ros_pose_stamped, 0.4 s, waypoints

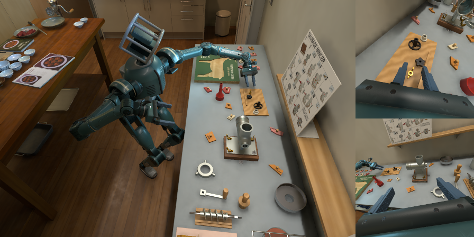R 432 -239 339, 66 64 -40, 70 -72 0, 110. L 558 507 82, 56 -56 -61, -70 -71 1, 37. Base. Camera 949 -805 1118, -44 53 -73, 80 60 -5
right_pose: {position: {x: 0.4321, y: -0.2394, z: 0.3391}, orientation: {x: -0.776, y: -0.315, z: -0.506, w: 0.207}}
right_gripper: {position: 0.1100}
left_pose: {position: {x: 0.5581, y: 0.5070, z: 0.0816}, orientation: {x: 0.830, y: -0.337, z: 0.409, w: 0.172}}
left_gripper: {position: 0.0366}
base: {forward: 0.0000, left: 0.0000, turn_left: 0.000}

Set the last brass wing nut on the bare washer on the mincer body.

right_pose: {position: {x: 0.4318, y: -0.2395, z: 0.3393}, orientation: {x: -0.776, y: -0.315, z: -0.506, w: 0.207}}
left_pose: {position: {x: 0.5656, y: 0.5049, z: 0.0254}, orientation: {x: 0.832, y: -0.330, z: 0.415, w: 0.166}}
base: {forward: 0.0000, left: -0.0002, turn_left: 0.000}
